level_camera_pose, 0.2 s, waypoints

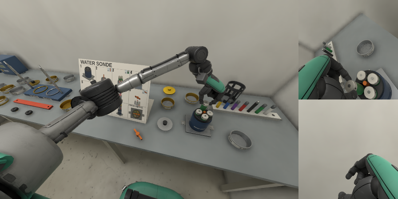R 187 -280 303, 13 82 56, 19 -57 80, 17, tips 15 24 124, 15 70 126, 6 43 74, -10 40 66, -22 39 60. L 244 334 307, -1 100 0, -97 -1 23, 11, tips 15 -29 124, 15 -64 125, 7 -45 63, -10 -43 56, -22 -42 51. Base. Head 13 38. Camera 491, -2 71 70, 100 3 0
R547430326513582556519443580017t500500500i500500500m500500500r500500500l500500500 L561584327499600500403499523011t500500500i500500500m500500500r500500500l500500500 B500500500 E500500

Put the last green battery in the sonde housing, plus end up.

R547430326513582556519443580018 L561584327499600500403499523000t501484495i502516495r500501500l501501500
